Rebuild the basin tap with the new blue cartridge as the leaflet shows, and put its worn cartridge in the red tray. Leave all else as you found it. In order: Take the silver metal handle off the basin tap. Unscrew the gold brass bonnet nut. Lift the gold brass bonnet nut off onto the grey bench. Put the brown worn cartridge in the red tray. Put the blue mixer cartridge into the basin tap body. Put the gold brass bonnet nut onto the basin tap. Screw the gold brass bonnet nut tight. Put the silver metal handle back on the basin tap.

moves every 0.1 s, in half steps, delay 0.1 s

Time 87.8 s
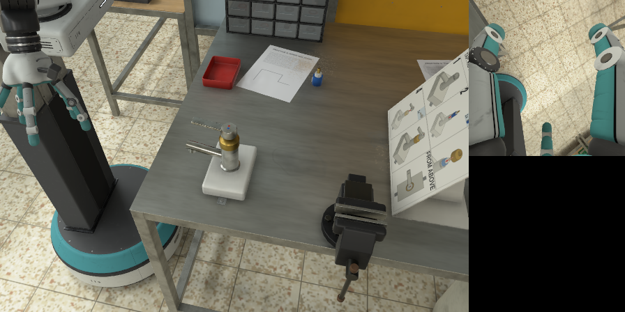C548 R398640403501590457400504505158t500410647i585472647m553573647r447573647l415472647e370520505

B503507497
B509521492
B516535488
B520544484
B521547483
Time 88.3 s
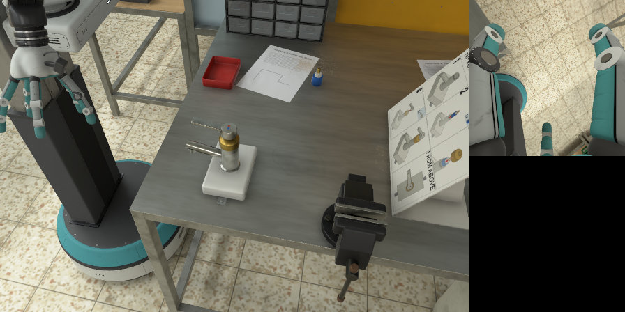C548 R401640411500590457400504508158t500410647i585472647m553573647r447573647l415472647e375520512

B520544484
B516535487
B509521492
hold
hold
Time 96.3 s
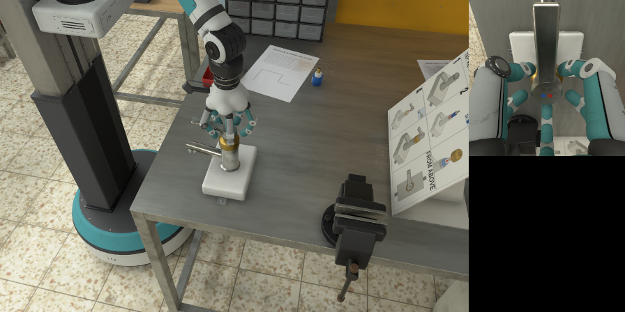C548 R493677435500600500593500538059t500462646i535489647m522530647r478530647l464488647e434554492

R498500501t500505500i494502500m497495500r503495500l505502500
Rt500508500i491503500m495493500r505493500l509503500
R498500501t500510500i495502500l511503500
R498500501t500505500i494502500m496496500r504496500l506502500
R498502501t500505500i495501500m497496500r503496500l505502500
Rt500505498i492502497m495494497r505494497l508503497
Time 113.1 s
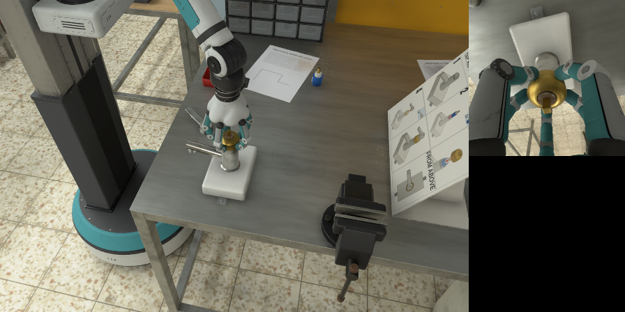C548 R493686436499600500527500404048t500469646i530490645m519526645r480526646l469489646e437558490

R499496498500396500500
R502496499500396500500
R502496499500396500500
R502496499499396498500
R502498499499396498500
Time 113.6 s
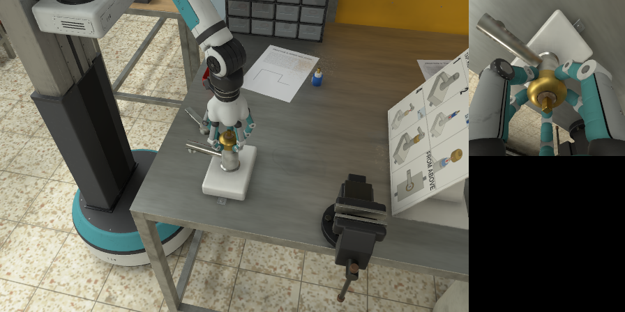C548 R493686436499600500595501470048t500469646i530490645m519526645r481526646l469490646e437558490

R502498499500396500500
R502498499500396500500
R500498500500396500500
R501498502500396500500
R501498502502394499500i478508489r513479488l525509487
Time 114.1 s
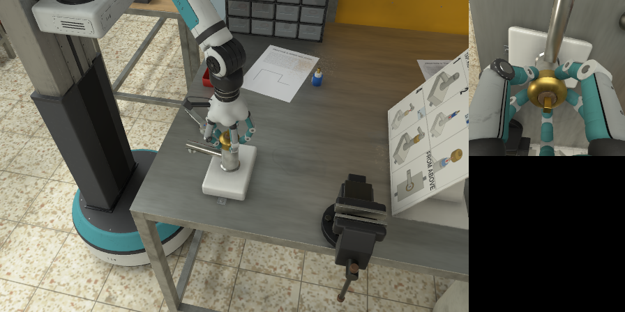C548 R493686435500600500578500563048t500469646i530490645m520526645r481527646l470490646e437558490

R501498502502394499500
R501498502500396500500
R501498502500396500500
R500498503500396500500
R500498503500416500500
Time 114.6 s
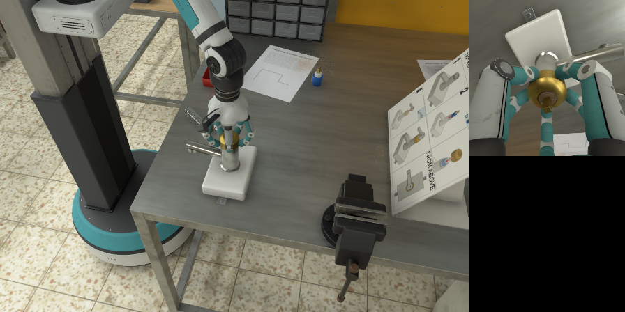C548 R493686435500600500490500599048t500469645i530490645m520526645r481527646l470490646e437558490

R500498503500458500500
hold
hold
R500498503500504500500t500514494i481507491m487484491r511482491l520508490
R500498503500506500500t500505498i493503497m495494497r504493497l508503497
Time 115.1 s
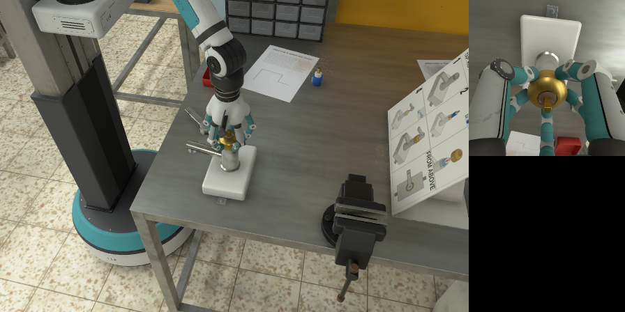C548 R493686435500600500453500588048t500469645i530490645m520526645r481527646l470490646e437558490

R500496503500508500500t500499500i500500501m499500500r499500500l500500501
R498496501500510500500i501500500m500501500l499500500
R498498501500508500500t500499500r499500500l499500500
R498498501500514500500i500500499m500500499l499500499
R500498503500548500500t500498500i502500500m501501500r498501500l498499500
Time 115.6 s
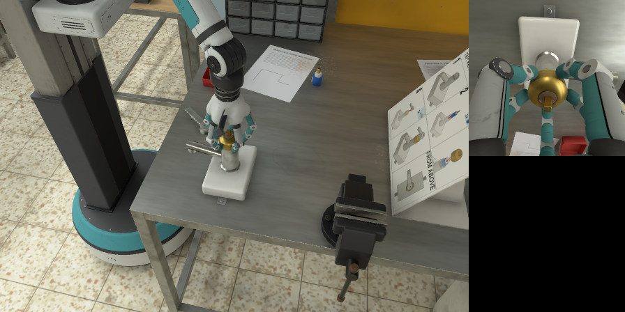C548 R493686435500600500458500591053t500467646i532489646m521528646r480529646l468490646e437558490

R498498501500586500500t500497500i502500500m501502500r498502500l498499500
R498498501500602500500t500498500
R497498502500604500500r500501500
R497498502500604500500t500499500i501500500l498499500
R498498501499604498500
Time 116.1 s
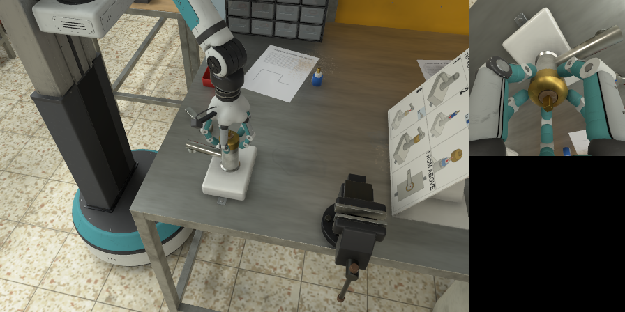C548 R493686435500600500531500595057t500464646i534489646m522530646r478530646l466489646e437558490

R498498501500604500500t500498500i501499500r499500500
R498498501500604500500i501499500m500501500l499500500
R498498501500604500500i501499500r499501500
R498498501500604500500
R498498501500604500500i501500500
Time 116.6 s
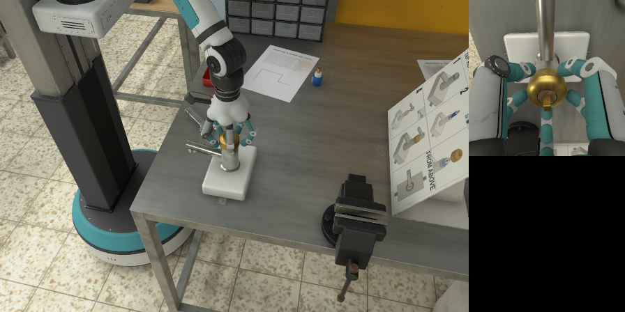C548 R493686435500600500596500526059t500462646i535488646m522530646r478530646l464488646e437558490

R498498501500604500500
R498498501500604500500t500499500
R498498501500604500500
R497498502500604500500
R497498502500604500500
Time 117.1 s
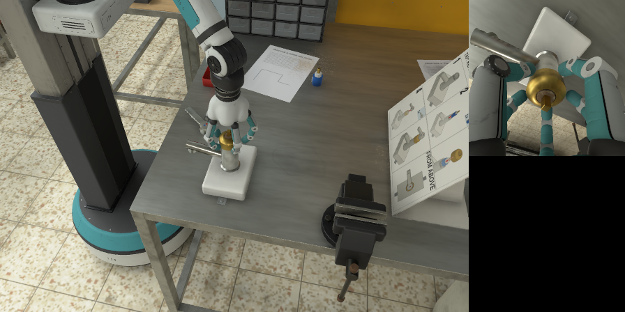C548 R493686435500600500575500434061t500462646i536488646m522531646r477531646l464488646e437558490

R498498501499602498500
R498498501499602498500
R498496501500604500500
R498496501500604500500
R498498501500604500500
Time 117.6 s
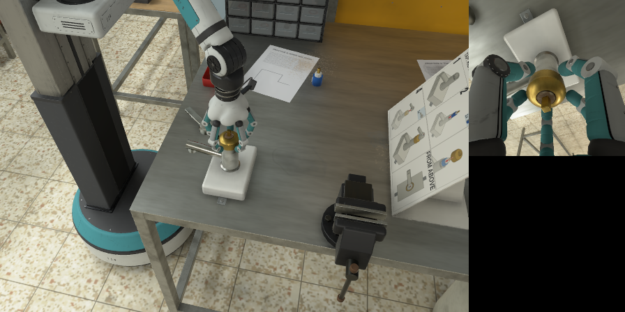C548 R493686435500600500486500401061t500461646i536488646m522531646r477531646l464488646e437558490

R498498501500604500500
R497498500500604500500
R497498500499604498500
R498498501499604498500
R497498502500604500500
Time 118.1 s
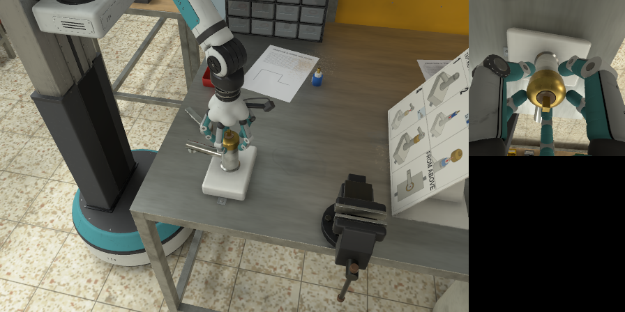C548 R493686435500600500409500457061t500461646i536488646m522531646r477531646l464488646e437558490

R497498502500602500500
R498498501500572500500
R498498501500530500500
hold
hold
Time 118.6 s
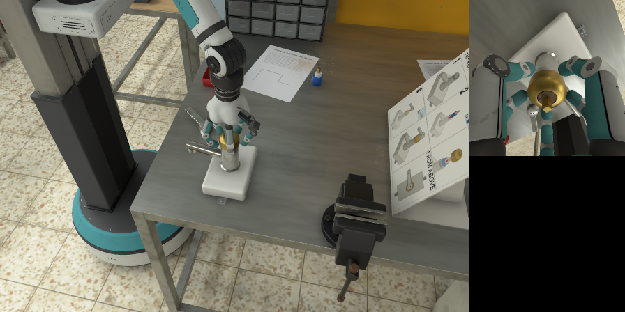C548 R493686435500600500404500528061t500461646i536488646m522531646r477531646l464488646e437558490

R498498501500496500500t500501500i499501500m499499500r501499500l502501500
R498498501500494500500t500503500i496501500m498497500r502497500l504501500
R498498501500492500500
R498498501500492500500t500503500i496501500r502497500l504501500
R498498501500492500500t500503500i496501500m498497500r502497500l503501500
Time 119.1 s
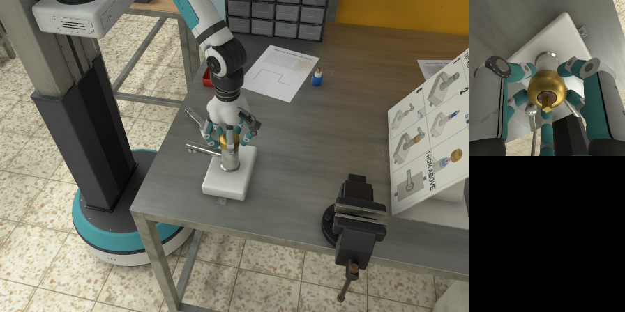C548 R493686435500600500403500524056t500464646i534489646m521529646r479529646l467489646e437558490

R498498501500486500500t500503500r502497500l503501500
R498498501499452498500t500503501i501500500m501501500r500501500l499500500
R498498501499416498500t500503499i493502498m496494498r505494498l507503497
R498498501500400500500t500513495i479507491m488482491r513483491l521508490
R498498501500396500500t500521489i469510483m480473483r521473482l532511482
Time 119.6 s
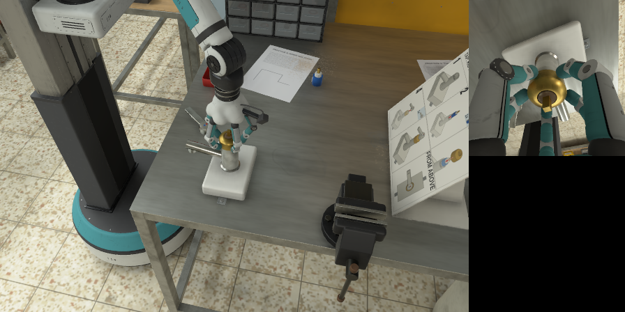C548 R493686435500600500401500487052t500467646i532490646m520528646r479528647l468489647e436558490

R498498501500396500500t500519490i472509484m482476484r519475483l529510484
R498498501500396500500t500516492i475509486m484478487r518478486l527510486
R498496501500396500500i476508487m484479487l526510487
R497496500500396500500i475508487l526510486
R499498498500396500500
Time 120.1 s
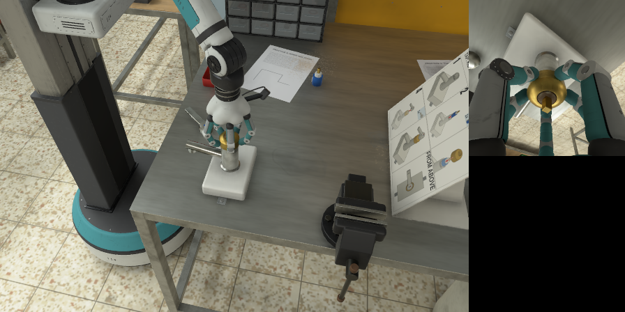C548 R493686436500600500456500410048t500469645i529490646m519526646r480526646l470489646e437558490

R499498498500396500500
R499496498500396500500t500517492i475509486l527511485
R499498498500396500500
R499498498500396500500i474509486m483479486r519478485
R500498500500396500500
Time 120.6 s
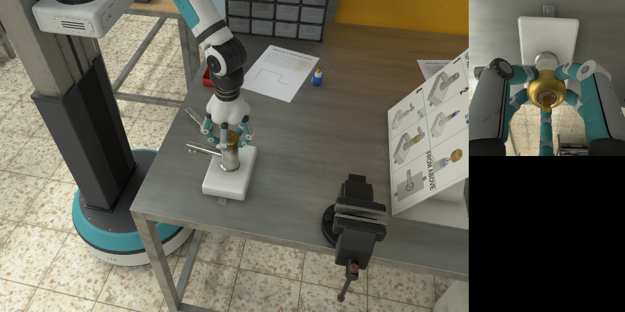C548 R493686436500600500551500414048t500469645i529490646m519526645r480526646l470489646e437558490

R500498500500396500500
R500498500500396500500
R502498499500396500500
R502498499500396500500
R502498499500396500500
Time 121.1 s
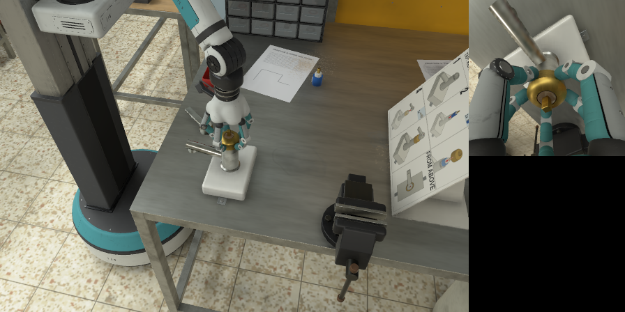C548 R493686436500600500600500495048t500469645i529490646m519526645r480526646l470489646e437558490

R500498500500396500500
R500498500499396498500
R500498500500396497500
R500498500500396500500
R501498502500396500500i473510485m481479486r519478485l527512485
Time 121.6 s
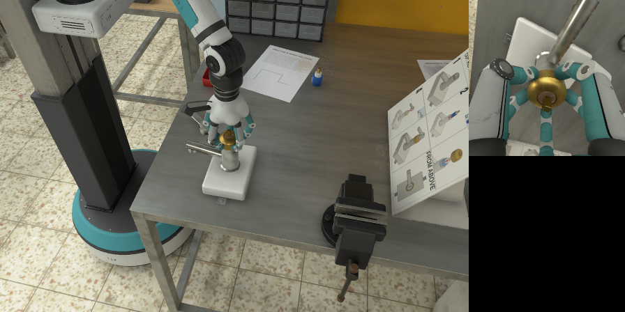C548 R493686435500600500559500581048t500469645i530490646m519526645r480526646l470489646e436558490

R501498502500394500500
R501498502500396500500
R501498502500398500500
R501498502499426498500
hold
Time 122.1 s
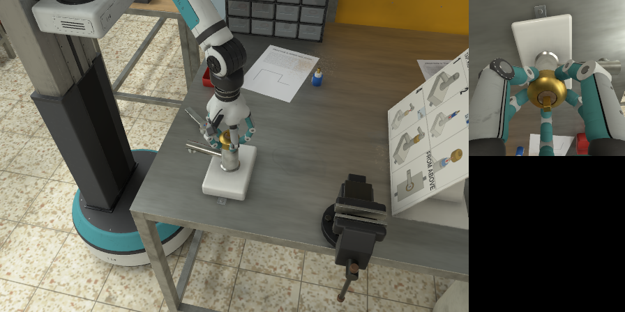C548 R493686435499600500466500594048t500469645i530490646m519526645r480526646l470490646e437558490

R500498503500494500500
hold
Rt500516493i476509487m483481488r518480487l525510487
R500498503500504500500t500507497i488504495m492491495r509490495l512505495
R500498503500506500500t500499500i499500500m500499500r500500501l500500501
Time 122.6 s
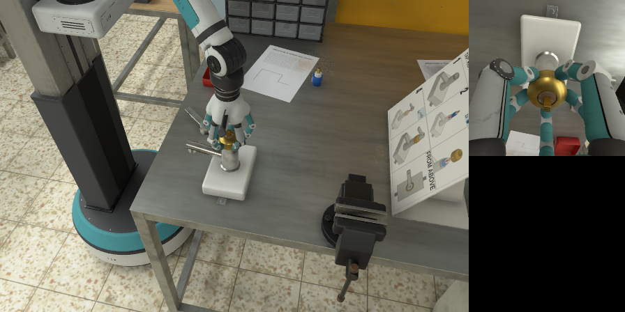C548 R493686435500600500452500588048t500469645i530490646m519526645r480526646l470490646e437558490

R500498503499508498500i501500500m500501500r499500500l499500500
R498498501499508498500t500499500r499500500
R498498501500508500500r499500499l499500499
R498498501500510500500t500498500i501500500m500501500r499501500l499499500
R498498501500538500500t500498500m500502500r498501500l498499500
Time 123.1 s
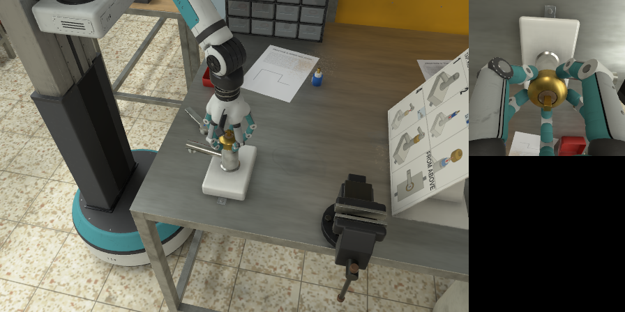C548 R493686435500600500458500591053t500467645i532489646m521528646r479528646l468489646e437558490

R498498501502576499500i502500500r499501500
R498498501500598500500i501500499
R498498501500604500500
R500498503500604500500t500501500
R497498502500604500500
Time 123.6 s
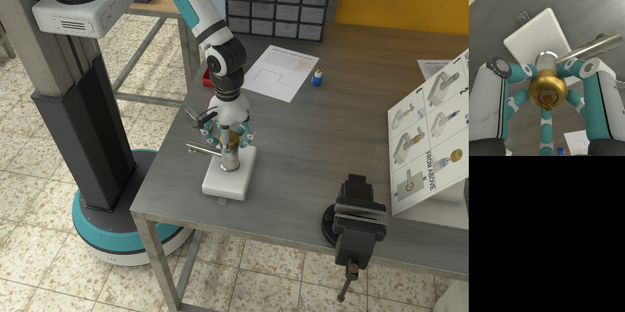C548 R493686435500600500525500597056t500465645i534489646m521530646r478529646l466488646e437558490

R498498501500604500500
R498498501500604500500
R498498501500604500500
R498498501500604500500
R498498501500604500500
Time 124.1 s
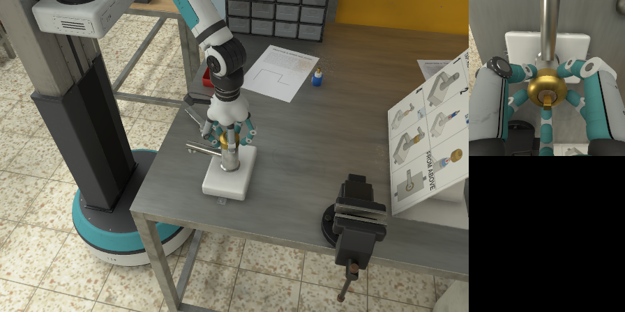C548 R493686435500600500595500532056t500465646i534489645m521530646r478529646l466488646e436558490

R498498501500604500500t500501499
R498498501500604500500
R498498501500604500500
R498498501500604500500
R498496501500604500500
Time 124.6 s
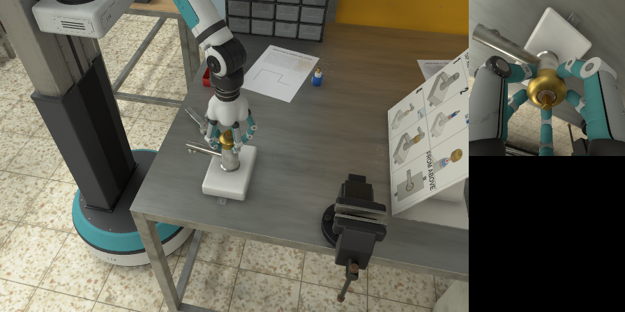C548 R493686435500600500579500438056t500465645i534489645m521530646r478529646l466488646e437558490

R498498501499604498500
R498498501499604498500
R498498501500604500500
R498498501500604500500
R498498501500602500500
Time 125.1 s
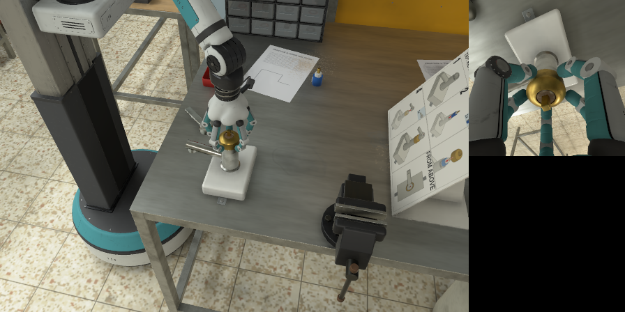C548 R493686435500600500491500400056t500465645i534489645m521530646r478529646l466488646e436558490

R498498501500602500500
R498498501500604500500
R498498501500604500500
R498498501500604500500t500500501
R497498502500604500500t500499501i500500501l499500500
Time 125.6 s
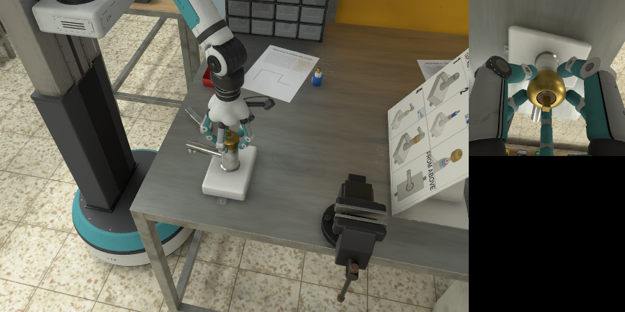C548 R493686435500600500412500452056t500466645i534489645m521530646r478529646l466488646e437558490

R497498502500604500500t500498501i501500501r500501500
R498498501499584498500t500497501i502500501m501501500l498500500
R498498501499542498500r500502500
R498498501500512500500
Rt500499500i501499500
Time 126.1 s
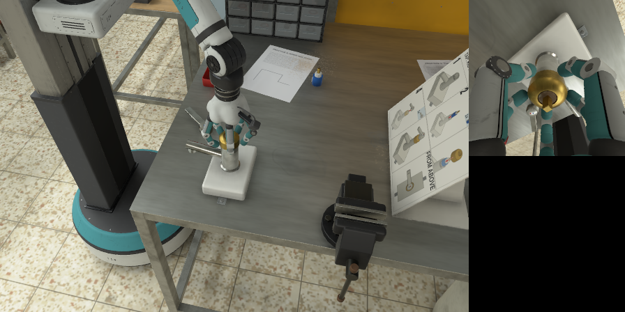C548 R493686435500600500404500528058t500463646i535489646m522530646r478530646l464488646e436558490

Rt500499500
R498498501500498500500t500503500i497501500m499498500r501498500l502501500
R498498501500494500500t500504500i496501500m498497500r502497500l504501500
R498498501500492500500t500504500
R497498502500492500500t500503500i497501500m498497500r502497500l504501500
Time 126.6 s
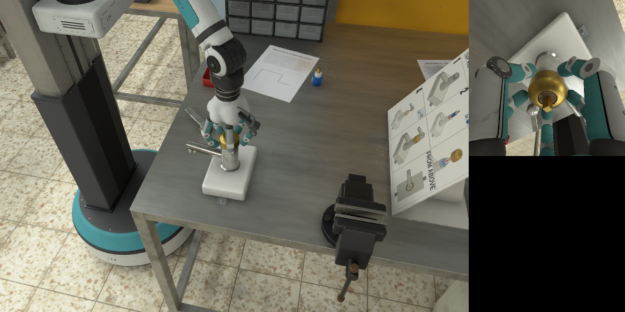C548 R493686435500600500404500527056t500465646i534489646m521529646r479530646l465489646e437558490

R498498501500494500500t500504499i494502498m496495498r504495498l505502498
R498498501500494500500t500510496i485505494m491487494r509487494l514505494
R498498501500474500500t500514493i479507490m487482490r513482490l520507490
R498496501499434498500t500512494i482506491m489484491r512484491l518506492
R498496501499406498500i483505493m490485493r511485493l516506493
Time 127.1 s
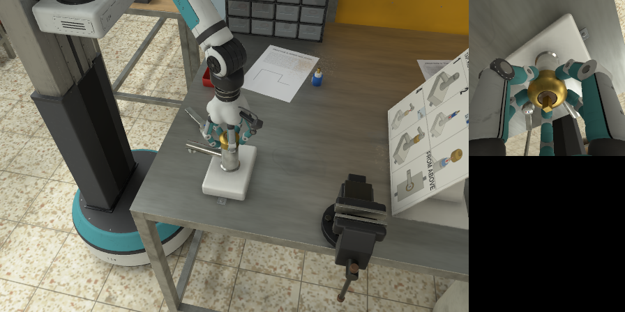C548 R493686435500600501401500515049t500469645i530490646m519527646r480527646l469489645e437558490

R498496501500398500500t500512495i482506492m489484492r512484492l518507492
R498496501500396500500t500514494i480506490m488482490r513483490l520508490
R498496501500396500500
R497496500500396500500
R499496498500396500500m488483491l520508491
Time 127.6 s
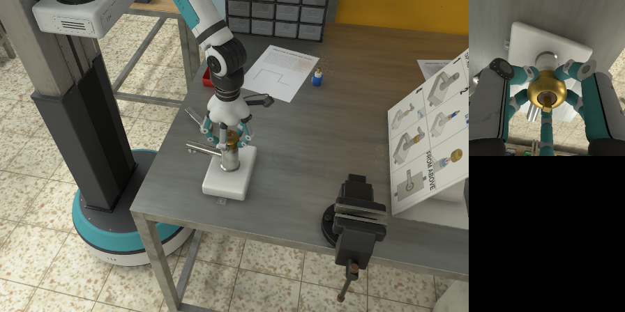C548 R493686436499600500430500429049t500469645i530490645m519526645r480527645l470489645e437558490

R499496498499396498500
R500496500499396498500
R500496500500396500500
R499496498500396500500
R499496498500396500500
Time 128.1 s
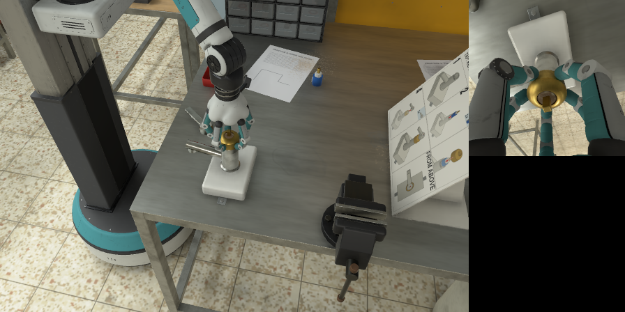C548 R493686436500600500521500402049t500468645i530490645m519526645r480526645l469489645e437558490

R500496500500396500500
R500496500500396500500
R500496500500396497500
R500496500500396497500
R500496500500396500500
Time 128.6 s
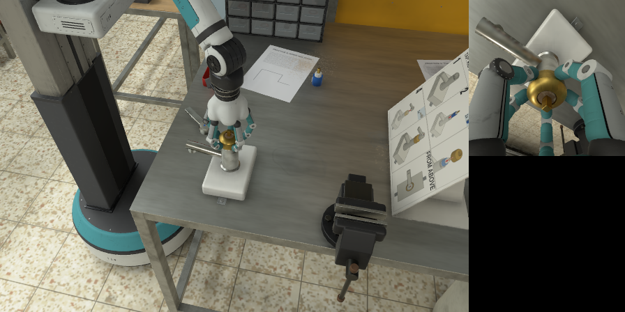C548 R493686436500600500593500464048t500468645i530490645m519526645r480526645l470489645e436558490

R502496499500396500500
R500496500500396500500
R500496500499396498500l519509491
R501496502499396498500
R501496502500396500500
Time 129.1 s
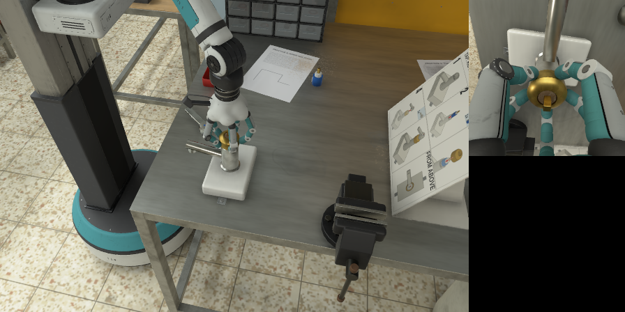C548 R493686435500600500581500558048t500468645i530489645m520526645r481526645l470489645e436558490

R501496502500396500500
R501496502500396500500
R500496500500396500500
R500496500500396500500
R500496503500406500500
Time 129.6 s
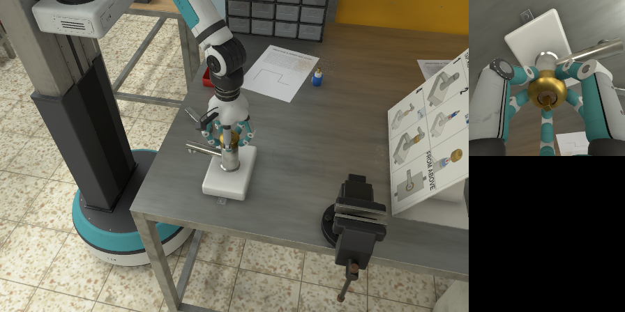C548 R493686435500600500496500600049t500469645i530490645m520526645r481527645l470490645e437558490

R500492503500444500500m487483491r511482492
R498486501502480499500
hold
hold
Ri481508491m487484491l519508491
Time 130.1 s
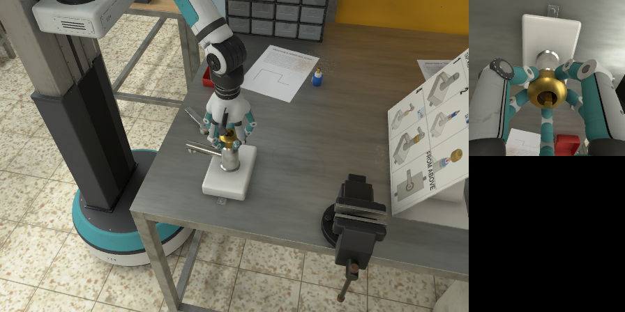C548 R493684435500600501452500588049t500469645i530489645m520526645r481527646l470490645e436557490

hold
R498494501
R498484501
R498472501t500513495i482506492l518507492
R497460502m488484492r511483492
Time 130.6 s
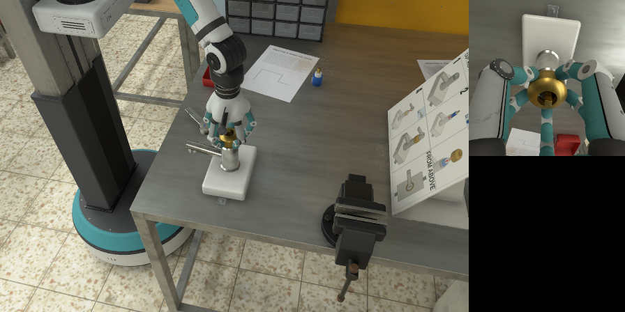C548 R493683435500600501453500588049t500469645i530490645m519527645r480527646l470490645e436557490

R497454502
R498452501500502500500
R499460508500504500500t500512495i483506492m489485492r510484492l517507492
R504470525500512500500t500511495i484506493m489486493l516507493
R508482544500520500500r510485492
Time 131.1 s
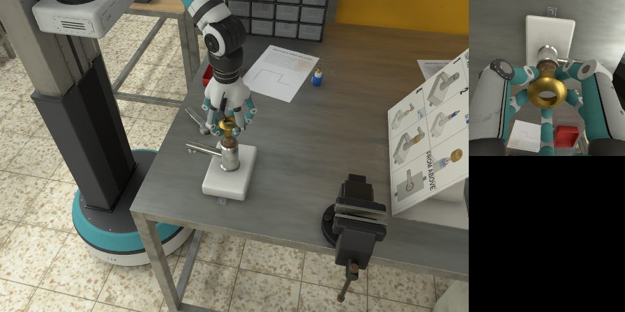C548 R493672436500600500454500589049t500469645i530490645m519527645r480527646l470490645e433551494

R513490563500526500500
R514500577500532500500m490486493
R516510583500536500500
R516518581500536500500
R515528579500536500500
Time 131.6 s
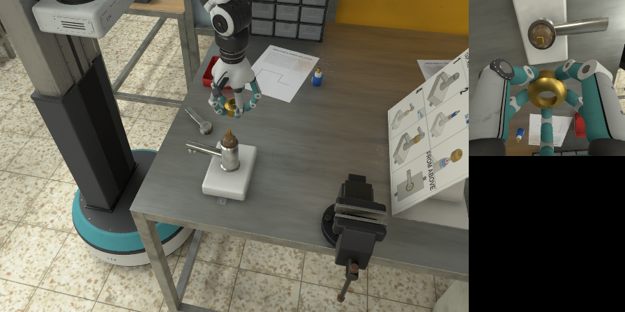C548 R497672453500600500479500598049t500469645i530490645m519527645r480527646l470490645e434546502

R514536575500536500500
R512544569502538499500
R510552563502538499500
R509562554500536500500
R507568545500536500500
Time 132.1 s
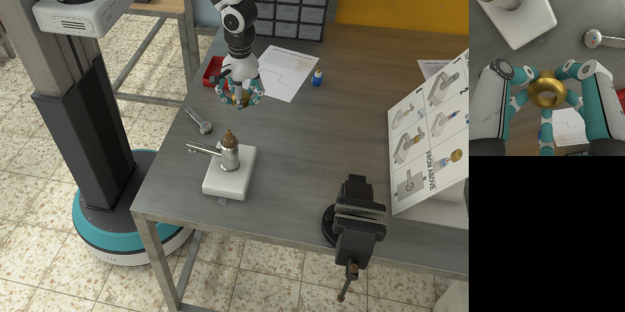C548 R502683473500600500514500599049t500469645i530490645m519527645r480527646l470490645e440547508

R505574536502536499500
R504576525502536499500
R501574514500534500500
R499570508500530500500
R498562504502518499500
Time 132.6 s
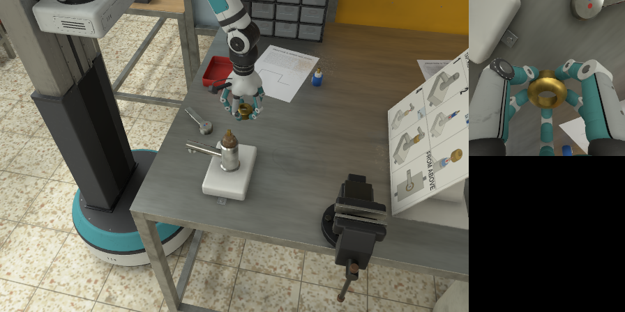C548 R504704481499600500547500588049t500469645i530490645m519527645r480527646l470490645e450559508

R498552501
R499540498499502498500i483505493m489485492r510484492l516508492
R497528500
R497512500
R497502500
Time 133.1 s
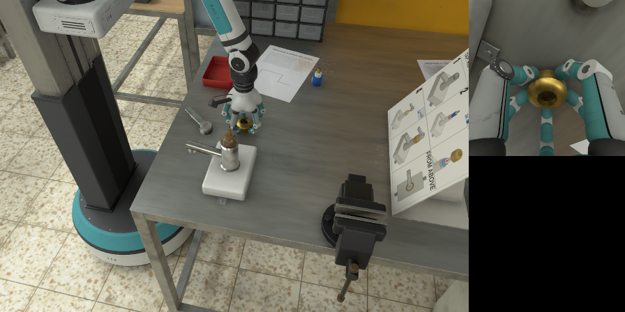C548 R504718482500600500554500584049t500469645i530490645m519526645r480527646l469490645e455569506

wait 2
Rt500508497i488504495m492490495r507489495l512506495
Rt500502499i496501499m497497499r502497499l504502499
R497496500t500499500i501500500m500501500r499500500l499500500
hold
R498494501t500499500i501500500m501500500r499500500
R500492500m501500500r500501500l499500500
R499478498t500497500i503499500m502502500r498502500l497499500
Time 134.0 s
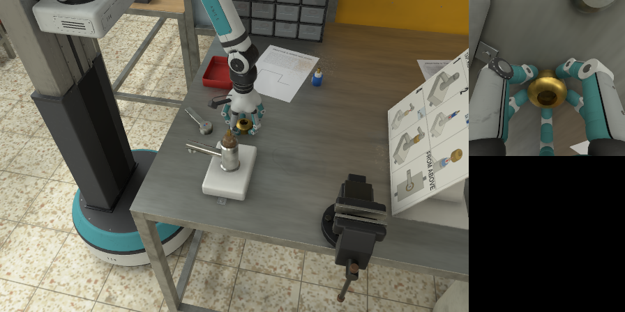C548 R504718482500600500554500584053t500467646i532489646m520528646r479528646l468489646e455568506

R497460500500502500500t500497500i503499500m502503500r498503500
R496440498500510500500r499502500
R496428495500520500500t500498500i503499500r499501500l498500500
R496420488500528500500t500497500r499501500
R493418480501534502500t500497501m500501501l498500501
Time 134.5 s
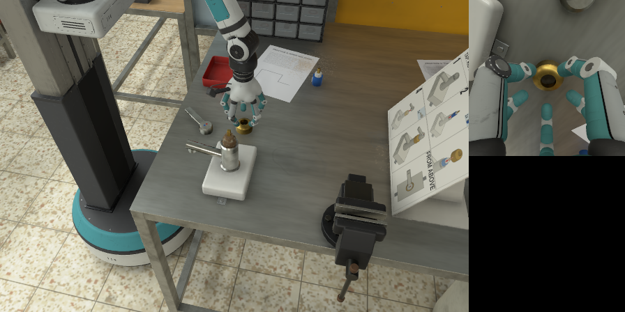C548 R504706481500600500561500579059t500463646i535488646m523531646r478531646l465488646e450560508

R493420470501536502500i502500501l498499501
R491424462500536500500
R488430451500536500500m500501500
R485436444500536500500
R484444437500536500500r500501501
